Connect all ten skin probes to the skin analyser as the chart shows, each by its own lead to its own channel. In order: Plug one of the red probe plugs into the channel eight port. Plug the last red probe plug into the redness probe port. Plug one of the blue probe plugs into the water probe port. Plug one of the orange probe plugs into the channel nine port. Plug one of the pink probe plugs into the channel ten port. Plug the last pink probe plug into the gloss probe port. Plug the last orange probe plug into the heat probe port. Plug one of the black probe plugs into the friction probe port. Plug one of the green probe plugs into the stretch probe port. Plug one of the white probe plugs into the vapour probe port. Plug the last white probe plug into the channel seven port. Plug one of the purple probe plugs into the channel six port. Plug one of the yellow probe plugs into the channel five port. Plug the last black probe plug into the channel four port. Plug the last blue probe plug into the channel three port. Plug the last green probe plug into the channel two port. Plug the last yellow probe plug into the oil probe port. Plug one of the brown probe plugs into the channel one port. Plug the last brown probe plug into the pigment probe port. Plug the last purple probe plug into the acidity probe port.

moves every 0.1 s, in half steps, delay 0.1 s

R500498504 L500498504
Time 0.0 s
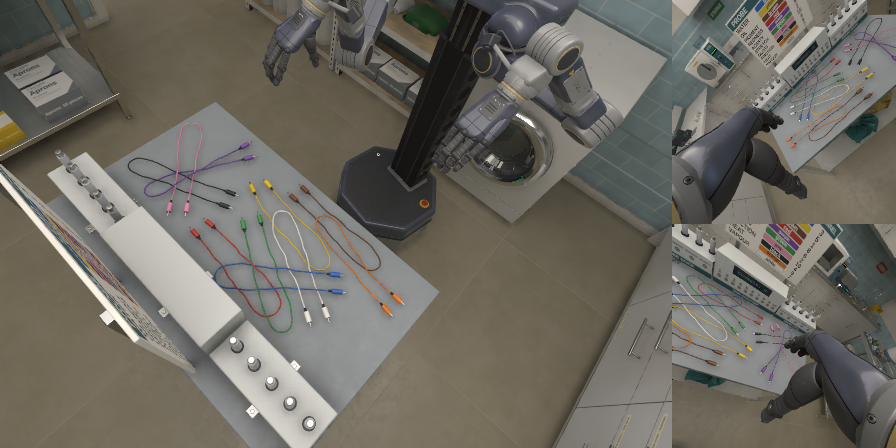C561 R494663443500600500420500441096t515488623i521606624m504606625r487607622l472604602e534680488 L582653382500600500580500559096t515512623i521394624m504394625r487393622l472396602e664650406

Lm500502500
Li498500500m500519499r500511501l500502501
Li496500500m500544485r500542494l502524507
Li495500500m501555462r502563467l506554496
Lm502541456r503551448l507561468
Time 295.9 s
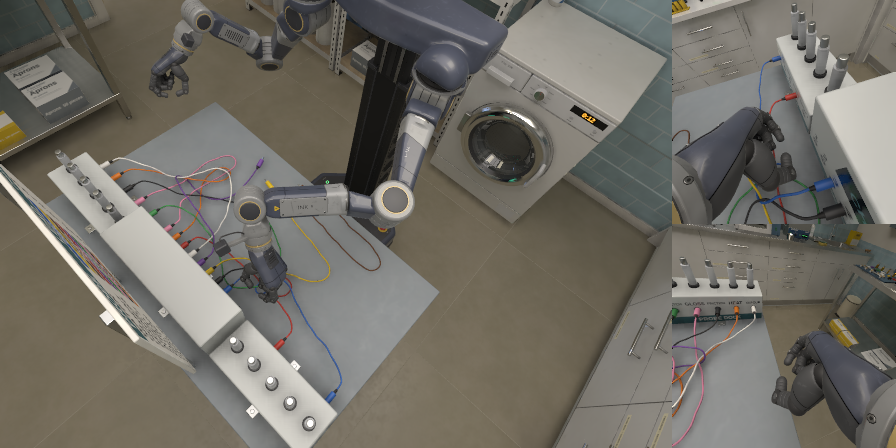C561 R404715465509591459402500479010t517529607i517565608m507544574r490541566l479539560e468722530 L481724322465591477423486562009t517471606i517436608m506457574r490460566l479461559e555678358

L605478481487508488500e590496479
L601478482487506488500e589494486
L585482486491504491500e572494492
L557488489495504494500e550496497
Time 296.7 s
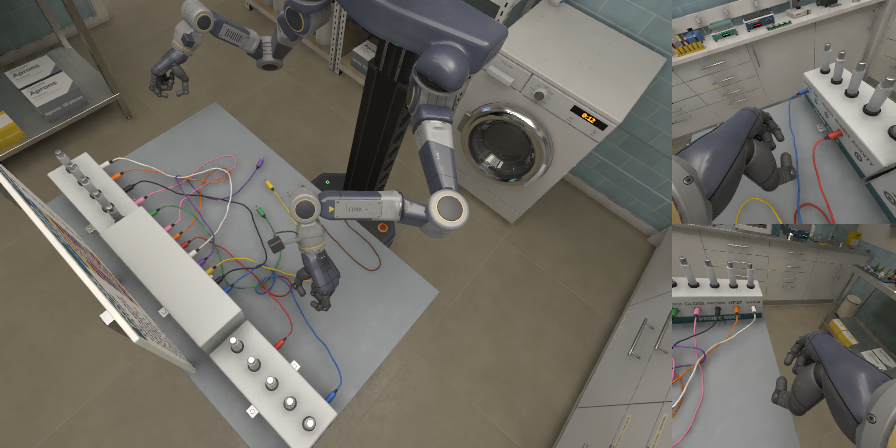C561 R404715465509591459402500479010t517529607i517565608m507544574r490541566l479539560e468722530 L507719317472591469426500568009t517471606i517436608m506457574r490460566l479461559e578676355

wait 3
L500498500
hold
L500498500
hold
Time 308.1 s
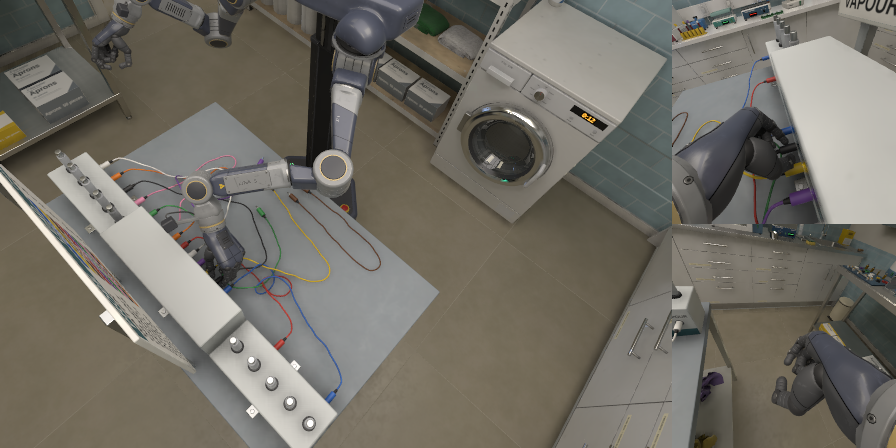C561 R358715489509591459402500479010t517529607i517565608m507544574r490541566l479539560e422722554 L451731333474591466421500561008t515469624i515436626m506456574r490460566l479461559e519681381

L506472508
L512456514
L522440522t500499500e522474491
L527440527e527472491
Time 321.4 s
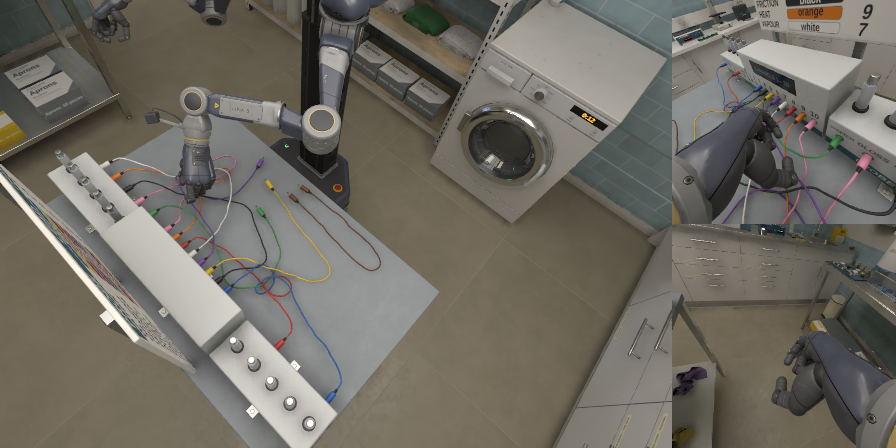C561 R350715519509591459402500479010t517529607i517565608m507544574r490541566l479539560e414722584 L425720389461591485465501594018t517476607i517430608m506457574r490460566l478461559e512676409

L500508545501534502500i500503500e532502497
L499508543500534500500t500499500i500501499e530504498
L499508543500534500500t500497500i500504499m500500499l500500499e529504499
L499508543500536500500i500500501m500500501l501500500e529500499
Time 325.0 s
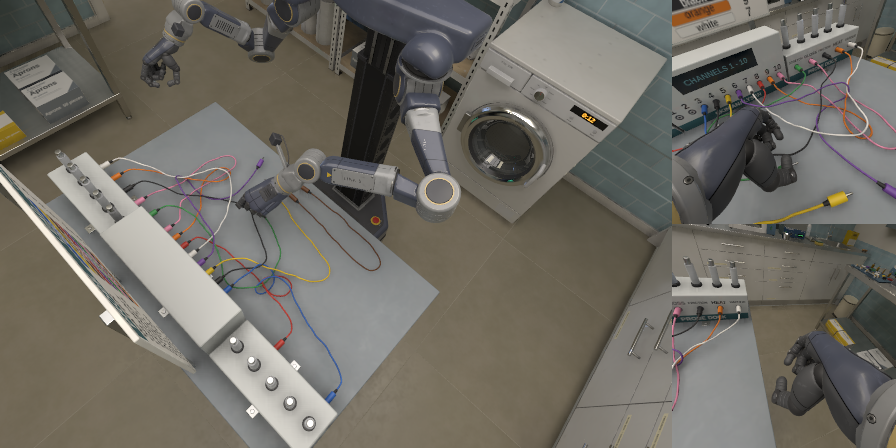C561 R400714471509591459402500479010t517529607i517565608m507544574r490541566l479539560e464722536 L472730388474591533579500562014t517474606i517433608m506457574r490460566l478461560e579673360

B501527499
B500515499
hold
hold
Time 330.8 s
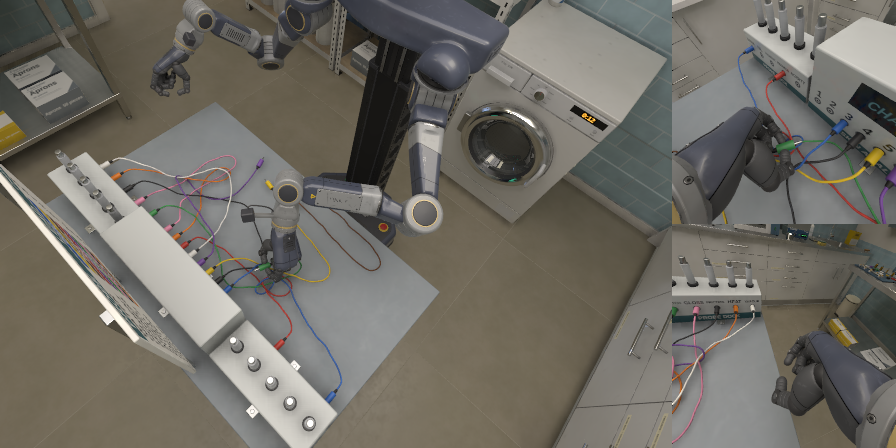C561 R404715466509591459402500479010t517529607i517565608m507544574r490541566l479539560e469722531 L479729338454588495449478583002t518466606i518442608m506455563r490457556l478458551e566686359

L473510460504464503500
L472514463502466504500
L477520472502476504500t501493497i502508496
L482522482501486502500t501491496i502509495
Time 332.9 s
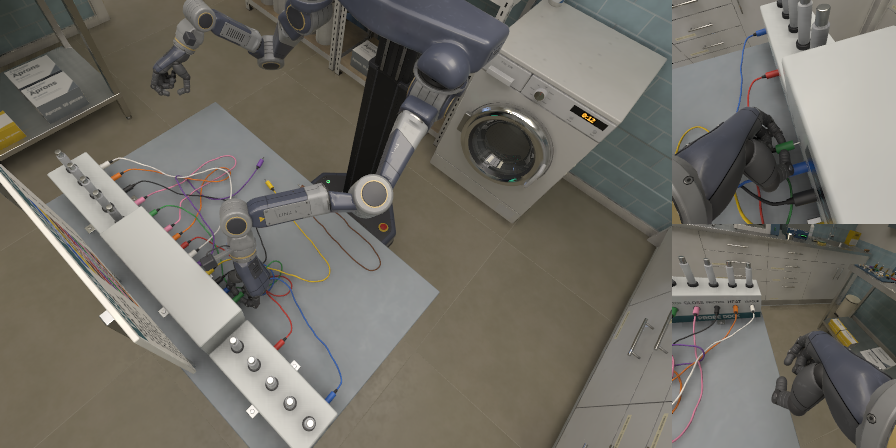C561 R405715467509591459402500479010t517529607i517565608m507544574r490541566l479539560e469722531 L464736323458589483422474558002t517466606i518442608m506455563r490457556l478458551e540683368

Lt502490496i502510495
Lt502489495i501511494
Lt503486493i502514492
L497500495500494500500t504480488i504518488
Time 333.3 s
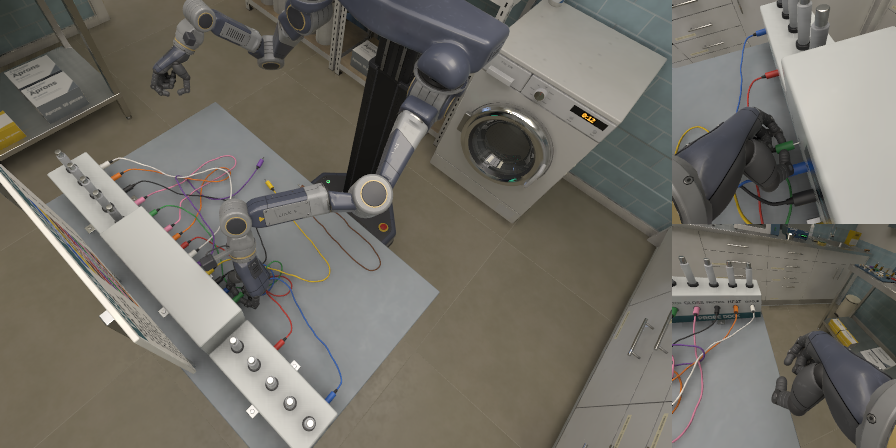C561 R405715467509591459402500479010t517529607i517565608m507544574r490541566l479539560e469721531 L464736323457589483422474558002t517465606i518443607m506455563r490457556l478458551e540683368

L495500491500490500500i504519488
L494498492500488500500t504479487i504519487
L494498492500486500500
L495498489500488500500
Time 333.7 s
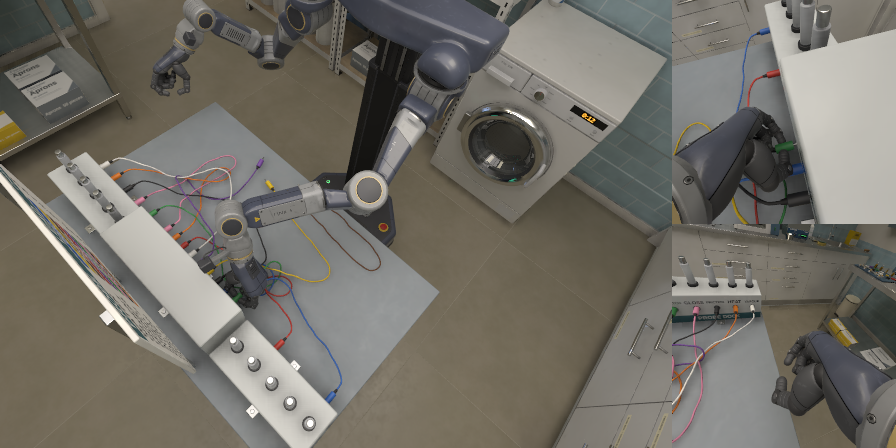C561 R405715467509591459402500479010t517529607i517565608m507544574r490541566l479539560e469721531 L464736322459589480419474553001t516465606i519443607m506455563r490457556l478458551e536682370

L494498488498490501500
L491498487498490501500
L491498487499492503500
L491498487
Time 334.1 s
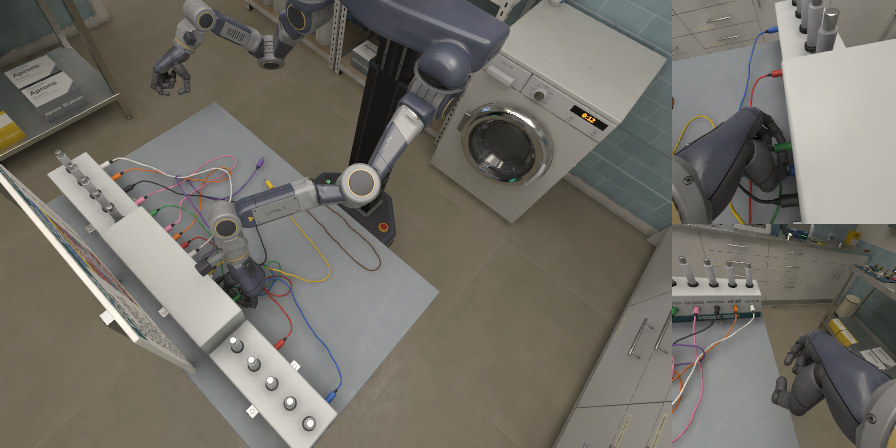C561 R405715467509591459402500479010t517529607i517565608m507544574r490541566l479539560e469721531 L463736321461589477415474545001t513465605i518443607m506455563r490457556l478458551e531680373

L492498488500496500500
hold
L493498490498500501500
L496498493498506501500
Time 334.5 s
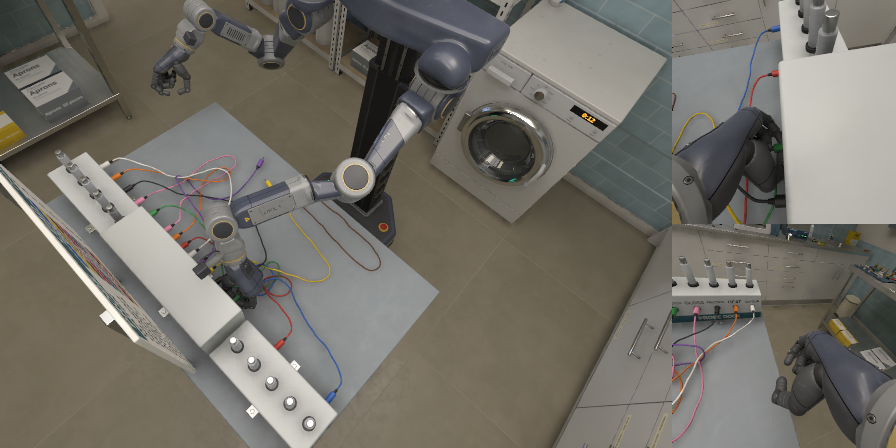C561 R405715467509591459402500479010t517529607i517565608m507544574r490541566l479539560e469721531 L462736320461589476414474543001t513464605i518442608m506455563r490457556l478458551e529679375

L501500497498512501500
L504500500498518501500e532504475
L508500503500520500500
L506500504500514500500
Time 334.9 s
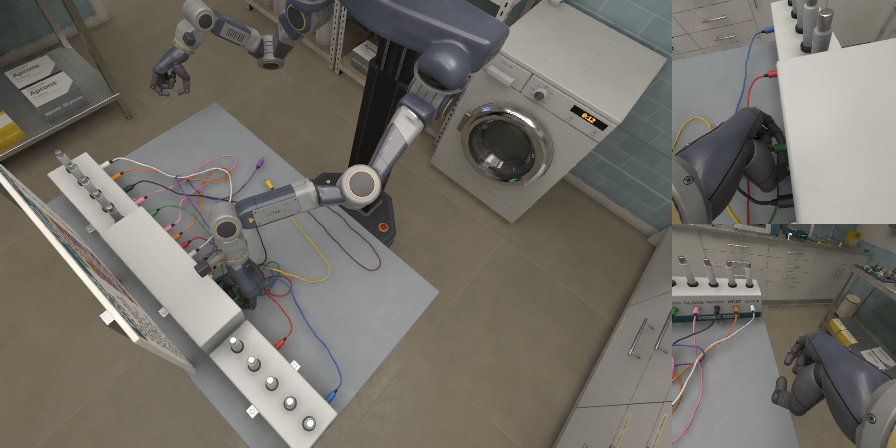C561 R404715466509591459402500479010t517529607i517565608m507544574r490541566l479539560e469721531 L463736321458588479418473551001t514465606i518443607m506455563r490457556l478458551e536681370

hold
L504498503t504482489i504518489
Lt503485492i503514492r500500499
Lt502490495i502510495m500500499
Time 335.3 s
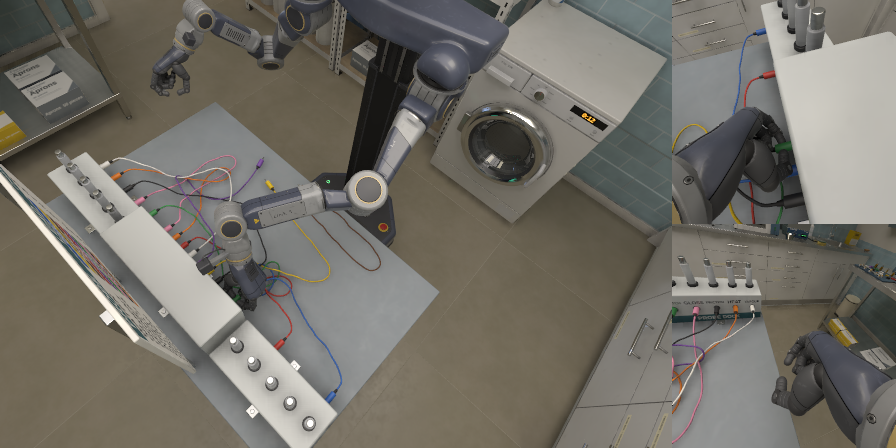C561 R404715466509591459402500479010t517529607i517565608m507544574r490541566l479539560e469722531 L463736321458589481421474555001t515465606i519443608m506455562r490457555l478458551e537681369

Lt501497499i501504499
Lt500501500i500499500m500500501r500500501
Lt500502500i500498500m500500501
Lt500503499i499497499
Lt500504499i499497499
Lt501506501i499494499m500501505r500500503l501502504
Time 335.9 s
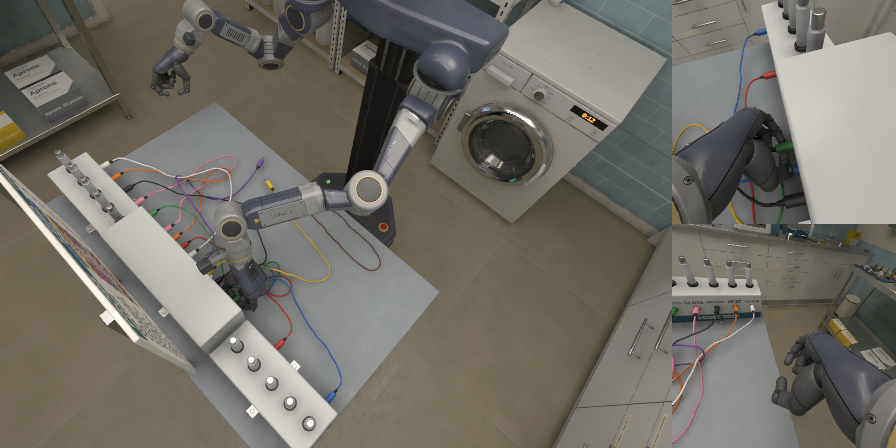C561 R404715466509591459402500479010t517529607i517565608m507544574r490541566l479539560e469722531 L463736321458589481421474555006t516468605i518439607m506455563r490457556l478458551e537681369

Li499496500m500501506r500500504l500501503
Lt502504501m500500506r500501504l501502506
Lm500500506r500503504l500501503
Lt501502501m500501505r500503504l500500503
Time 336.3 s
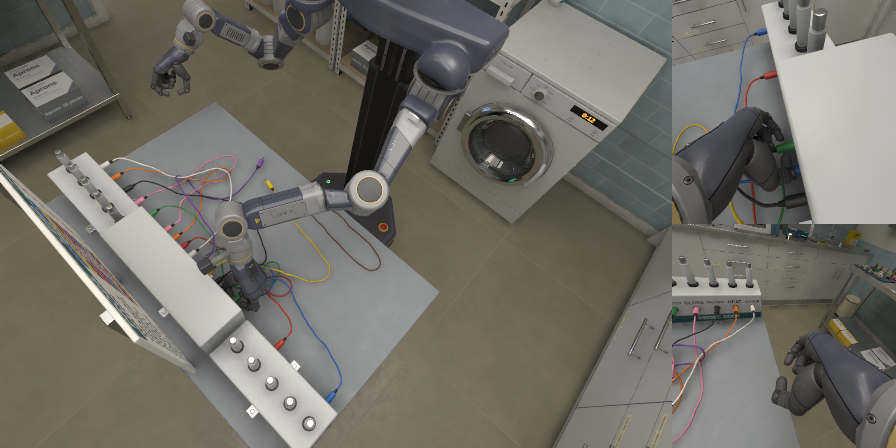C561 R405715466509591459402500479010t517529607i517565608m507544574r490541566l479539560e469722531 L463736321457589481421473555012t517472606i518435607m506456569r490458561l478460556e537681369

L503498501m500501504r500502503l500500502
L504494500r500500502
L507484501t500501501r500500502
L511474504499502498500t500499500l501500501
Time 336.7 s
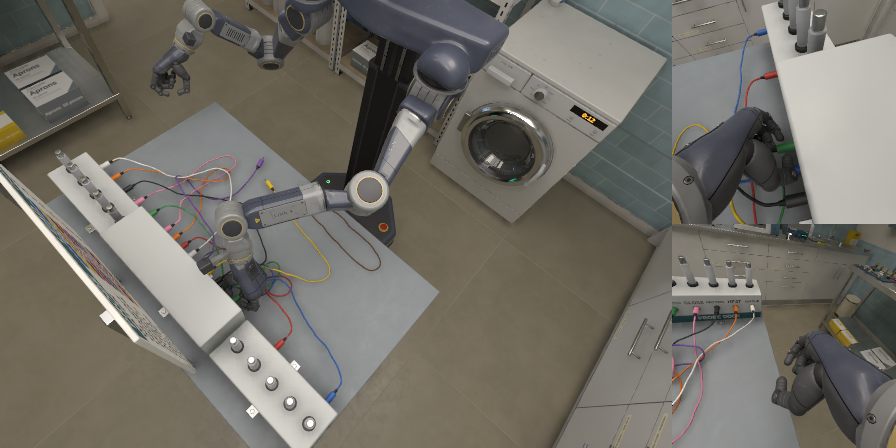C561 R404715466509591459402500479010t517529607i517565608m507544574r490541566l479539560e469722531 L463735321458589481421473555012t518474607i518435608m506457574r490460564l478460558e538681369

L513468516499512498500t500497499r500500501
L515470530499520498500
L517478543496528497500
L516486553496534497500
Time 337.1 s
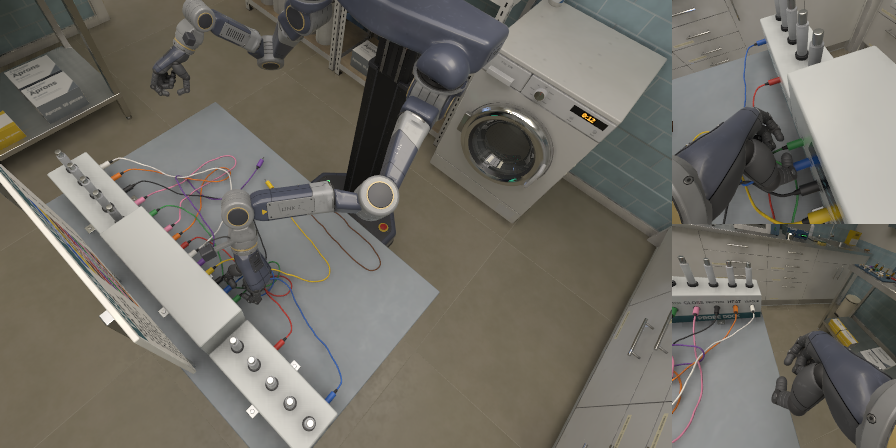C561 R404715466509591459402500479010t517529607i517565608m507544574r490541566l479539560e469722531 L466729327457589486429476566010t518471606i518435608m506457574r490460566l479460559e545681364

L513492556496538497500
L513496556496538497500
L513498556496536497500e537506488
L512498554496536497500e533502490
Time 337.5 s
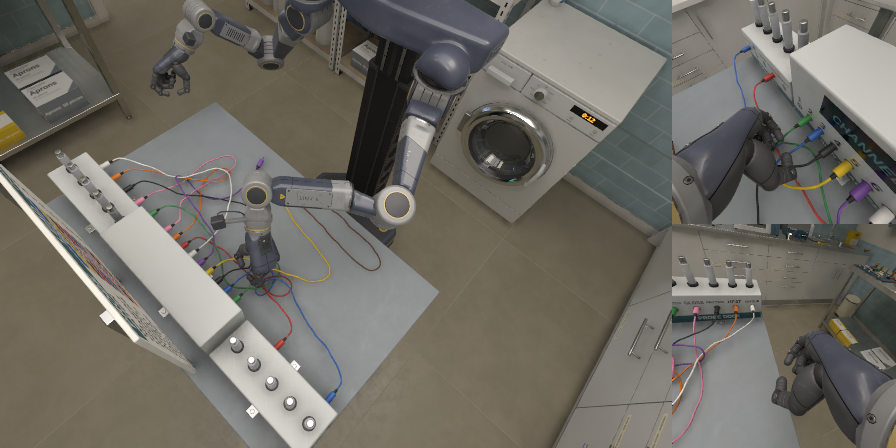C561 R404715466509591459402500479010t517529607i517565608m507544574r490541566l479539560e469722531 L468728338456590494447479582010t518471606i518435608m506457574r490460566l479460559e553684362

L512498554496536497500e532506493
L514498554496536500500e530506494
L513500552496534500500e530504494
L510500551497534499500
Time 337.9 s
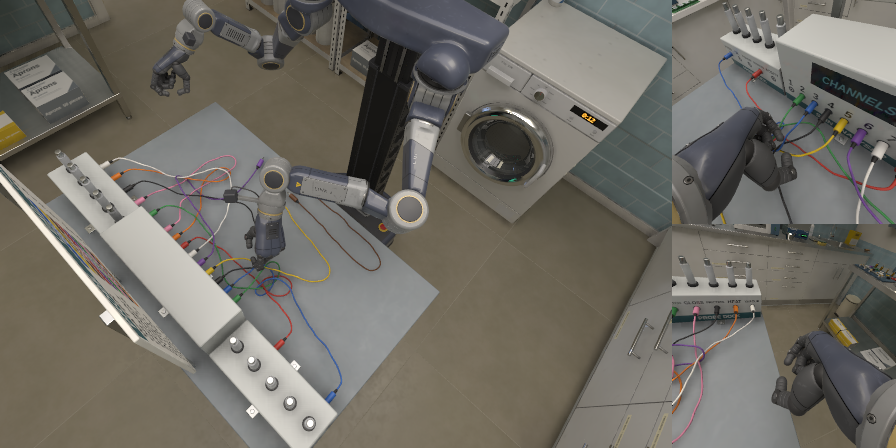C561 R404715466509591459402500479010t517529607i517565608m507544574r490541566l479539560e469722531 L470727351456590503471483594010t518471606i518435608m506457574r490460566l479460559e560685360

L511500553497534499500
L512498554496534500500
L512498554496536500500
L512498554496536500500e524498494
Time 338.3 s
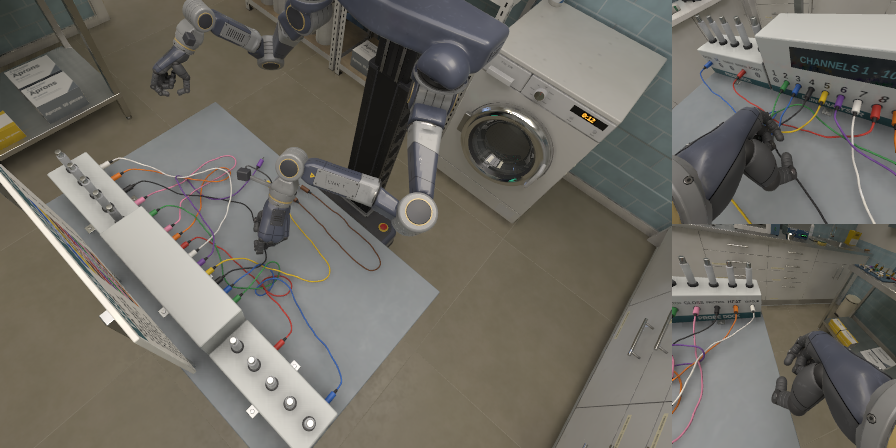C561 R404715466509591459402500479010t517529607i517565608m507544574r490541566l479539560e469722531 L473728364459591512499487599010t518471606i518435608m506457574r490460566l479460559e567686359

L512500554495536503500e524494494
L510500555495536503500
L512498554496536502500
L513498556496536502500
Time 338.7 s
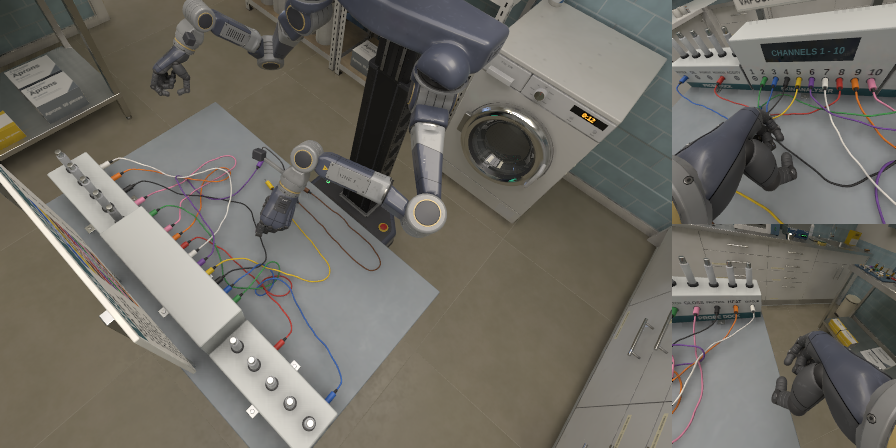C561 R404715466509591459402500479010t517529607i517565608m507544574r490541566l479539560e469722531 L475728376462591519527491596010t518471606i518435608m506457574r490460566l479460559e572686358

L511500557496536502500
L510500555496536502500e516494496
L511498553497534504500e516490496
L510498551497534504500
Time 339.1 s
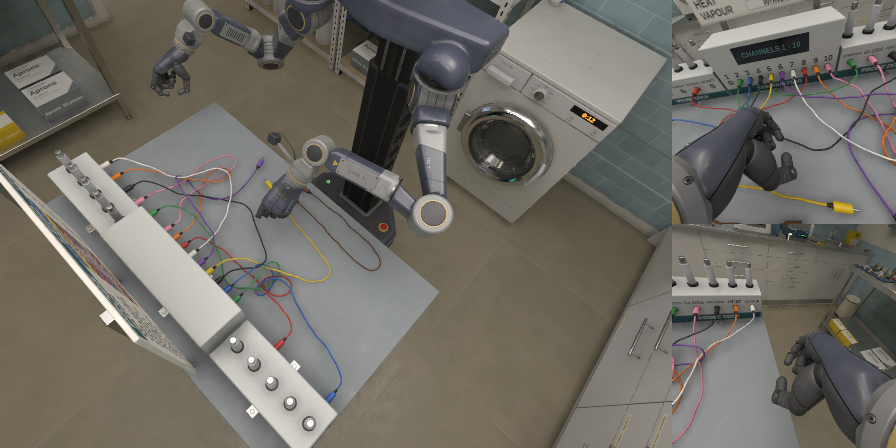C561 R404715466509591459402500479010t517529607i517565608m507544574r490541566l479539560e469722531 L477728389467591526551494586010t518471606i518435608m506457574r490460566l479460559e576685358

L511502553497534504500
L512504554497536504500
L510508555497536504500e508494498
L510510551497534504500e505494497
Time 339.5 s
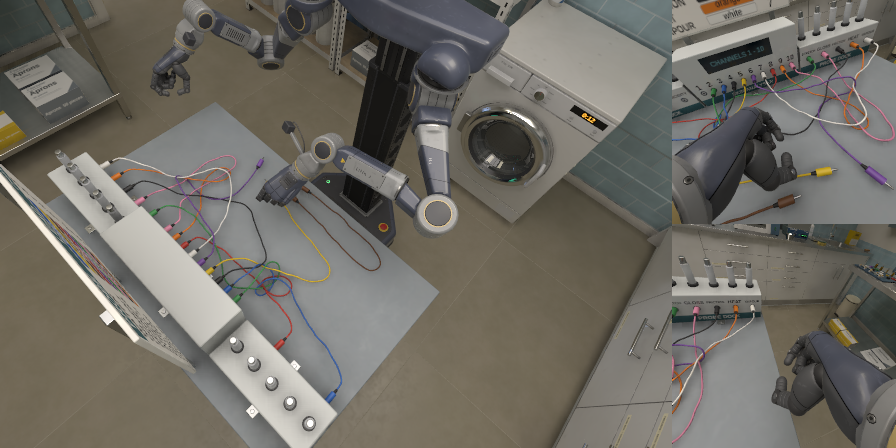C561 R404715466509591459402500479010t517529607i517565608m507544574r490541566l479539560e469722531 L479728399472591531570497571010t518471606i518435608m506457574r490460566l479460559e578685358

L508508538497524504500e504498498
L506504526499516503500
L505502513501508502500
hold
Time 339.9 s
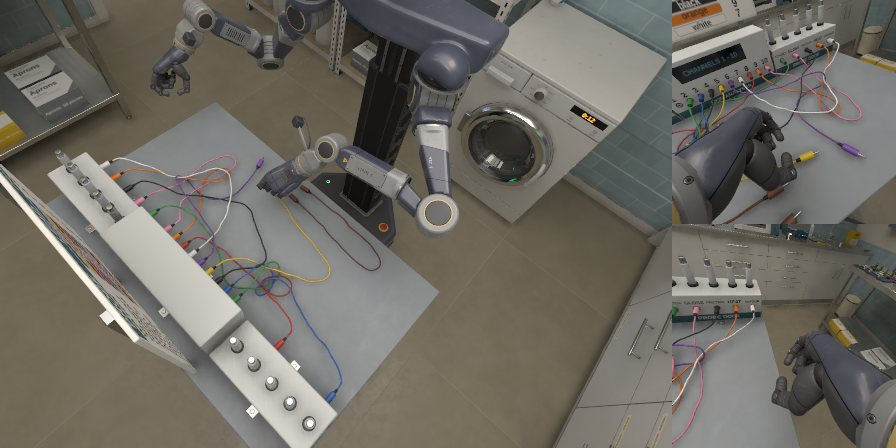C561 R404715466509591459402500479010t517529607i517565608m507544574r490541566l479539560e469722531 L481730407475591534581500558010t518471606i518435608m506457574r490460566l479460559e579684358

hold
hold
L498506505t499503500i500497500
L495518512
L490536521
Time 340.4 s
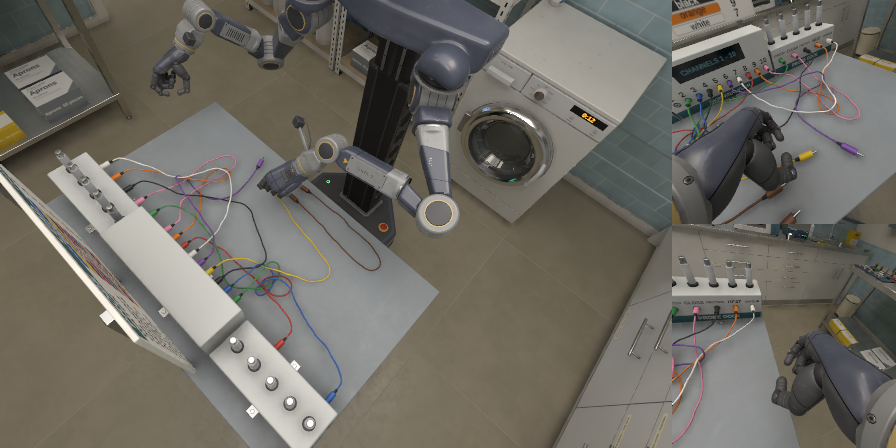C561 R405715466509591459402500479010t517529607i517565608m507544574r490541566l479539560e469722531 L480731407475591534581500559010t518471606i517435608m506457574r490460566l479460559e578685358

L487550527
L488552529500498500500e475538517
L491548522
L496540513
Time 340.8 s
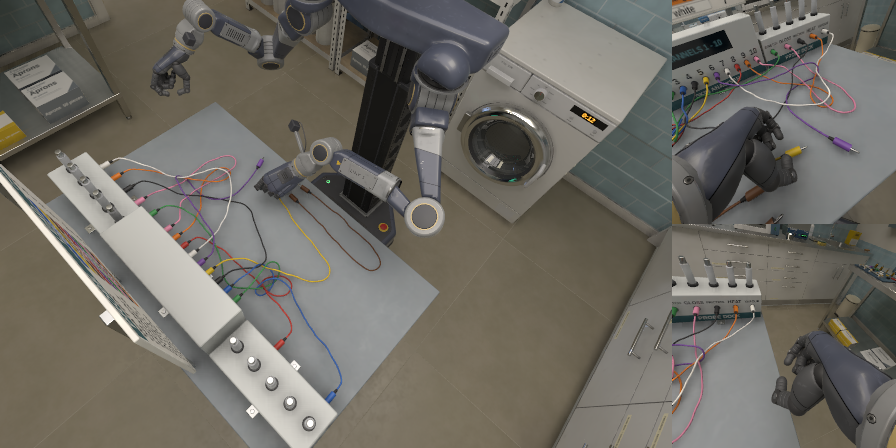C561 R404715466509591459402500479010t517529607i517565608m507544574r490541566l479539560e469722531 L477741412475591534581500559014t517474606i517432608m506457574r490460566l479460559e574693361

L500532504
R503498501 L503520501
L503512501
hold
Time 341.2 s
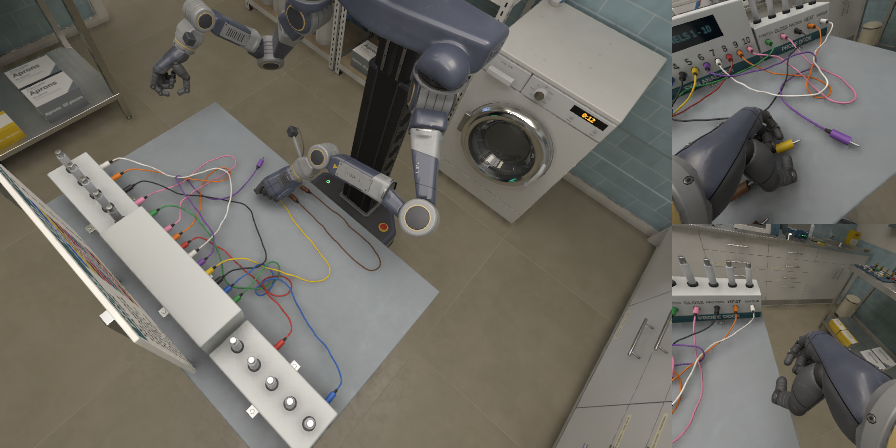C561 R404715466509591459402500479010t517529607i517565608m507544574r490541566l479539560e469722531 L477748414475591534581500559014t517474606i517432608m506457574r490460566l479460559e573698364

hold
hold
L502500499t500496500i500504500
Li500505500
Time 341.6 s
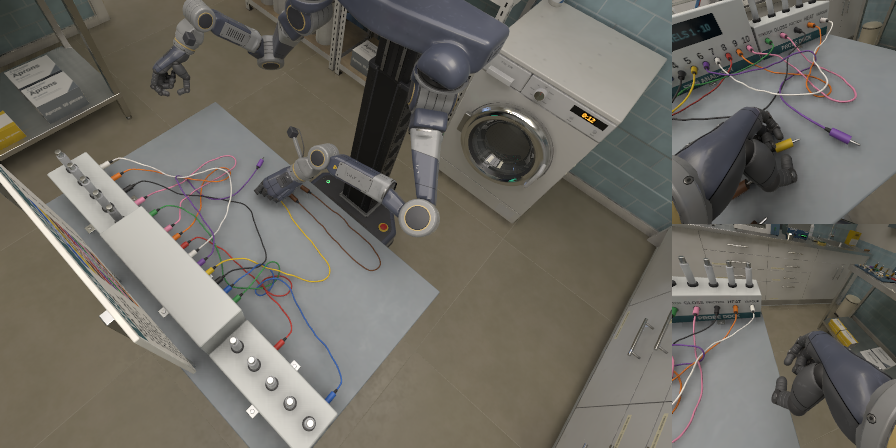C561 R404715467509591459402500479010t517529607i517565608m507544574r490541566l479539560e469722531 L477748414475591534581500559014t517474606i518432607m506457574r490460566l479460559e573698364

hold
Lt500497500i500505500
Li500505500
hold
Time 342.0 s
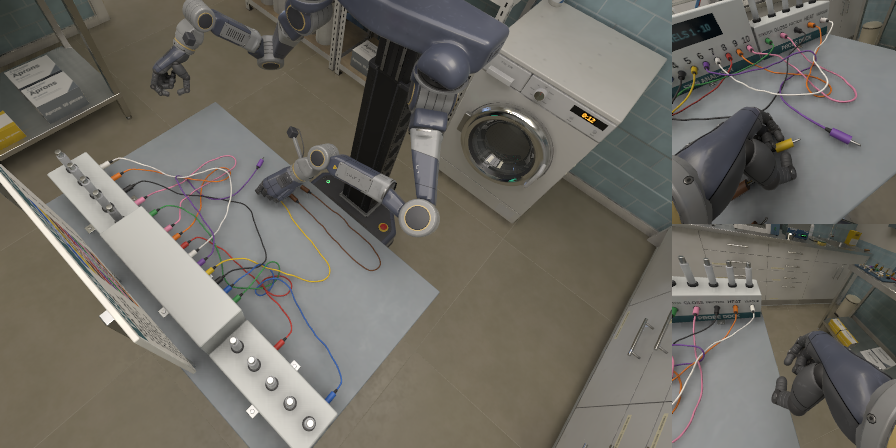C561 R404715467509591459402500479010t517529607i517565608m507544574r490541566l479539560e469722531 L477748414475591534581500559008t517470606i518437607m506457574r490460566l479460559e573698364

Lt500498500i501505500
Lt500497500i501505500
Lt500499500i500500501
Lt500497498i500503498m500500499r500499499
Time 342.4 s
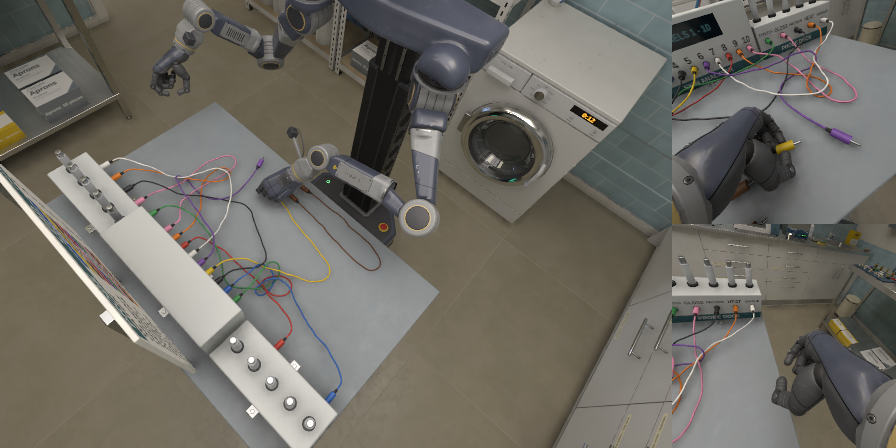C561 R404715467509591459402500479010t517529607i517565608m507544574r490541566l479539560e469722531 L477748414475591534581500559003t518468606i519442608m506457574r490460566l479460559e574698364

Lt501492496i501507495m500500497r500500497l500500498
Lt501489494i502511493
Lt501494497i502507496m500500497r500500497l501500497
L503492501t500498499i500504498m500500497r500500497
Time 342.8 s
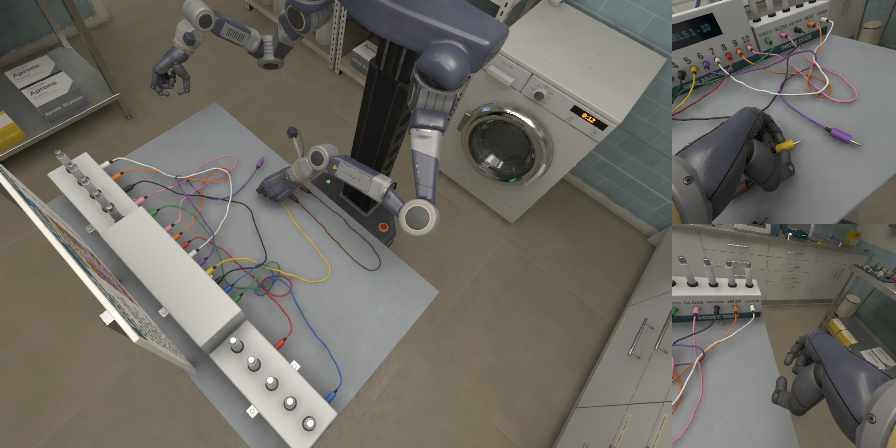C561 R404715467509591459402500479010t517529607i517565608m507544574r490541566l479539560e469722531 L477748414475591534581500559001t518466605i519443607m507457572r490460563l479460557e574698364

L504482498m500500497l501499498
L505470488500494500500i500504498m500500497r500500497l500500498e502482490
L511458474500488500500m500500497l500500498e509476487
L520446452500482500500e523468484
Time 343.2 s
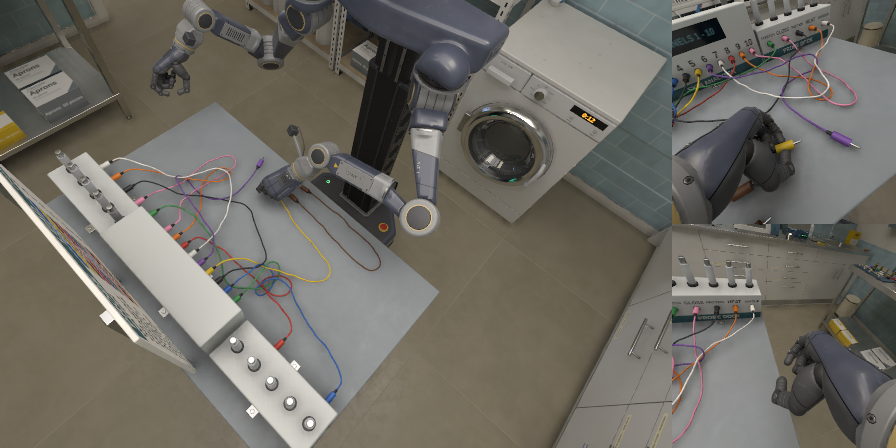C561 R404715467509591459402500479010t517529607i517565608m507544574r490541566l479539560e469722531 L477744412474591534579500562002t518466606i518442607m507457568r490460560l479460554e574695362

L526438433501474497500m500500497r500499498l500499498e535468485
L527440426504470498500e539472489
L529450425502470499500t500496498i501506497m500499498r500499498l500499498e540474491
L531466419501468497500t500495497i501507497r500499499e542480494
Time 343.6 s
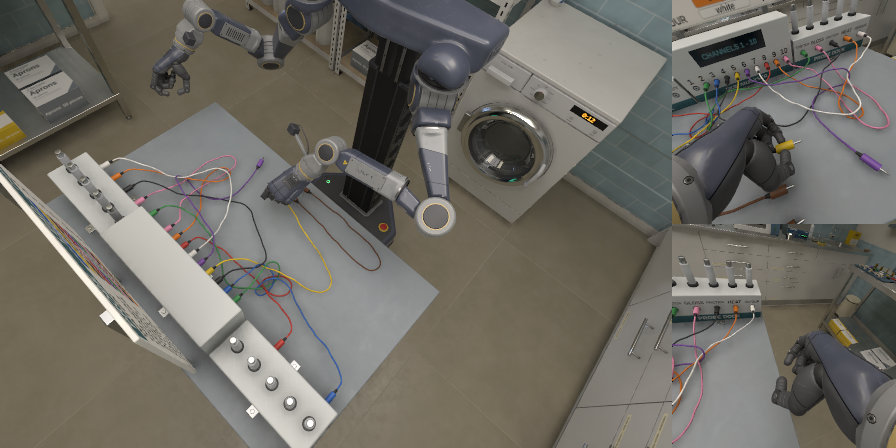C561 R404715466509591459402500479010t517529607i517565608m507544574r490541566l479539560e469722531 L482731397469590529565498576002t518466606i518442607m507457564r490459558l479459552e583688359

L531480415501466497500t500496498i501505498m500499499r499499499l500499499e540488500
L531492415502466499500t500498498i501504498m500499499r499499499e542494503
L532498417502466499500r500499499e540496504
L533498414502466499500r500498499
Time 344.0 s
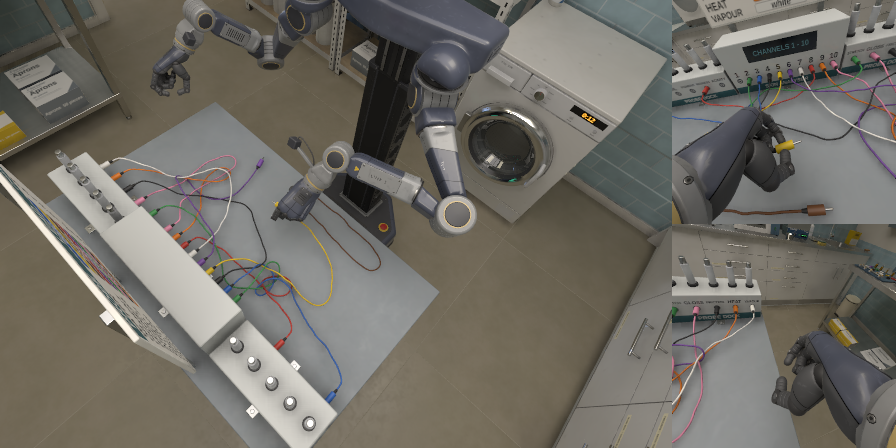C561 R404715466509591459402500479010t517529607i517565608m507544574r490541566l479539560e469722531 L488728378463590522544496590002t518466606i519442607m507455563r490458556l478458551e592686360

L533498411502466499500
L533500414504466498500e525496505
L532500417504466498500e518496504
L531498415502466499500e515498503
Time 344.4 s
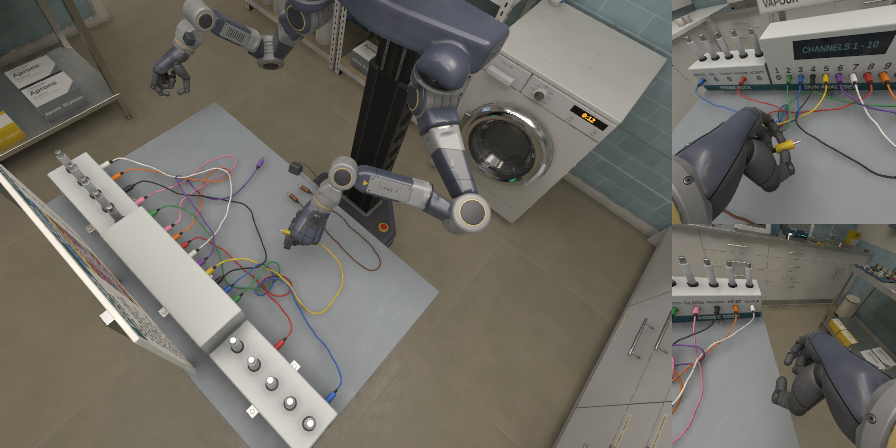C561 R405715466509591459402500479010t517529607i517565608m507544574r490541566l479539560e469721531 L495728359460590514519493598002t518466605i519442607m507455563r490457556l478458551e599686362

L533500414502464499500e510498502
L533498414502464499500e507498501
L530498418501466502500e503500501
L532500417501466502500e499496498
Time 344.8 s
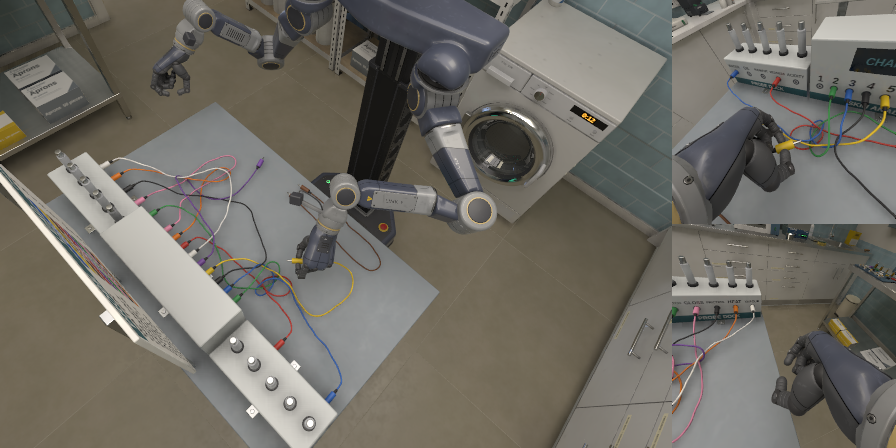C561 R404715466509591459402500479010t517529607i517565608m507544574r490541566l479539560e469721531 L502727339457590505493491599002t518466605i519442607m507455563r490457556l478458551e600686362

L532500412502466499500
L531498415503466501500
L530498418501466502500i501505497
L532500417500464500500t500498499e480494492
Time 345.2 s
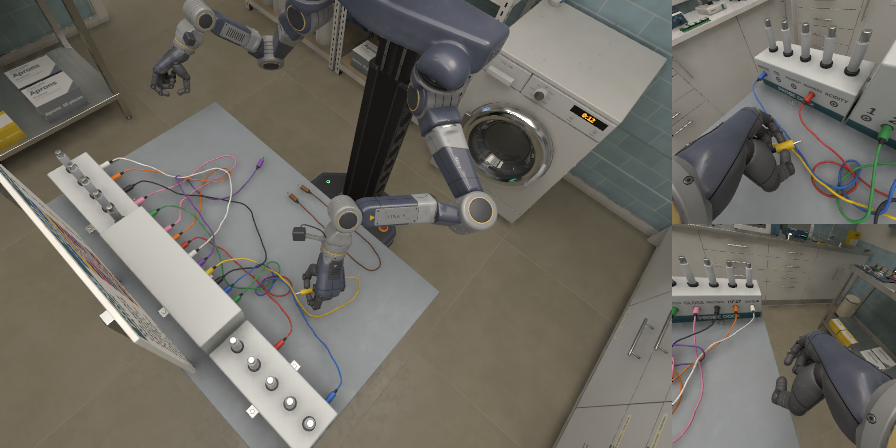C561 R405715466509591459402500479010t517529607i517565608m507544574r490541566l479539560e469722531 L508728320457590496468489594002t518466605i519442607m507455563r490457556l478458551e599686362

L531500415503464501500e476486488
L531500415503466501500i500504498e472490489
L530504418501466502500e468492489
L530512418501466502500t501496498i501505498e461492489
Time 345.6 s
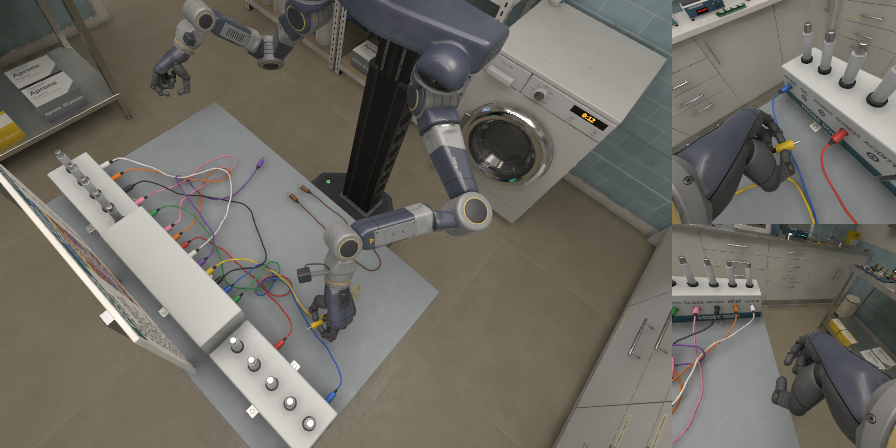C561 R405715466509591459402500479010t517529607i517565608m507544574r490541566l479539560e469722531 L514728303458590487447487584002t518466606i519442607m507455563r490457556l478458551e595684360

L526518419501468502500t500495497i501507497e457494490
L516524438498476501500t500494497i501508496
L505526462498484501500t501493496i502509495
L499522480t501491495i502510494
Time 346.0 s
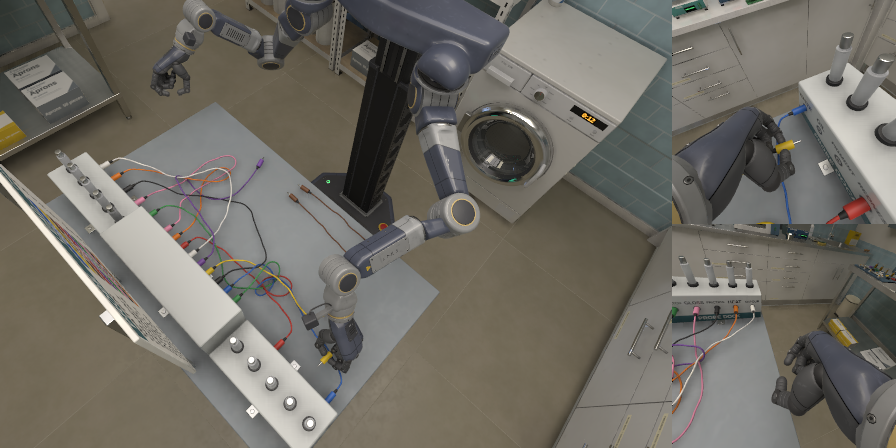C561 R405715466509591459402500479010t517529607i517565608m507544574r490541566l479539560e469722531 L519732286461590479430486570002t518466606i518442607m507455563r490457556l478458551e587683358

L497516495t501493496i502508495
L498508501t500497498i501505497
Lt500498499i501504498
hold
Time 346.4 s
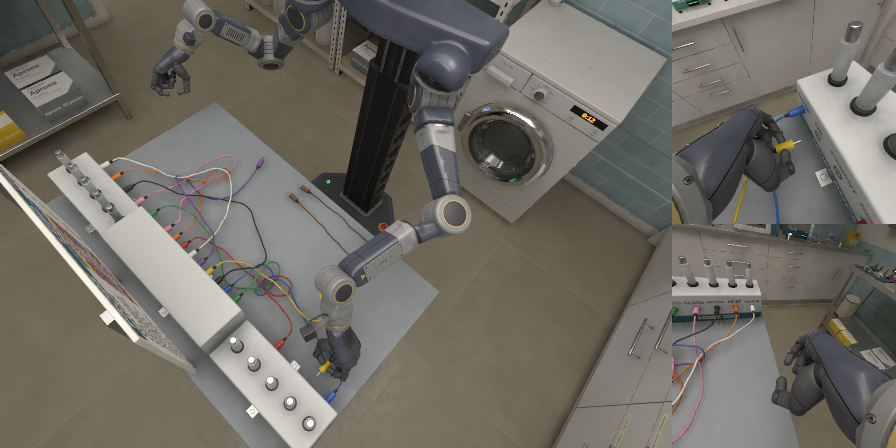C561 R405715466509591459402500479010t517529607i517565608m507544574r490541566l479539560e469722531 L519736283462590478428486567002t518466605i519443607m507455563r490457556l478458551e583684358

hold
hold
hold
hold
